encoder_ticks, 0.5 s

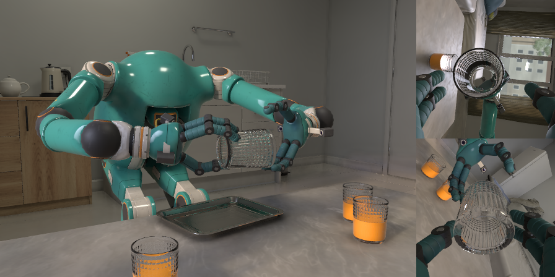R joints 90 52 -30 54 140 -56 -50, 771 -143 241, 38 92 -9, 55 -14 82, 63, tips 0 -43 146, 12 37 147, -12 37 147. L joints 102 42 -47 57 141 -39 101, 770 -36 254, 33 -94 -12, 5 -11 99, 102, tips 0 60 146, 12 -60 147, -12 -60 147. Torso joints 156. Camera 1358 -524 336, -86 50 -11, 50 87 0
3066,2642,1709,2668,3641,1409,1479,63,0,-43,146,12,37,147,-12,37,147,3204,2522,1509,2701,3650,1602,3201,102,0,60,146,12,-60,147,-12,-60,147,156

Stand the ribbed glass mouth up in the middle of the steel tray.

3066,2643,1709,2671,3642,1410,1480,48,0,-21,142,12,19,144,-12,19,144,3298,2313,1637,2292,3636,1365,3032,92,0,56,146,12,-51,147,-12,-51,147,156
